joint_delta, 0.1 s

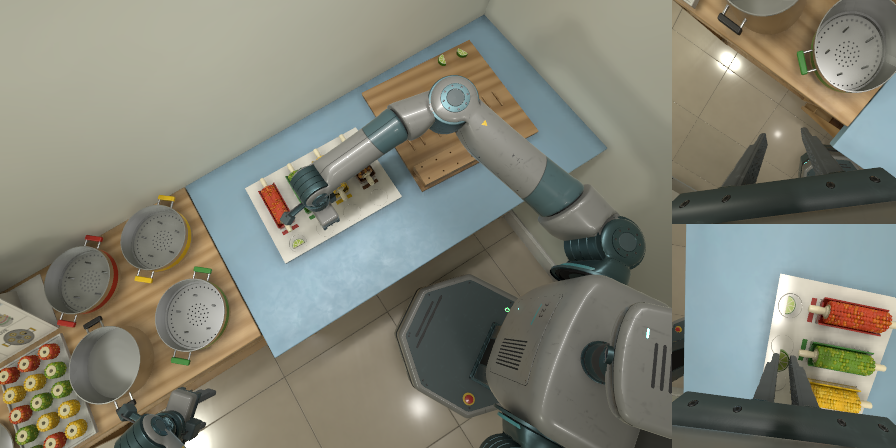R joints 102 18 -103 83 -77 83 1, 667 -62 95, -1 -1 -100, 88 -48 0, 18. L joints 88 53 -71 71 -98 106 31, 680 503 140, 0 1 -100, 24 -97 0, 62. Torso joints 616. Base. Camera 443 135 1086, 18 -19 -96, -87 -48 -7

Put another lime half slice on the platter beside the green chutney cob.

R484489493500485480535497 L500500500501500500500500
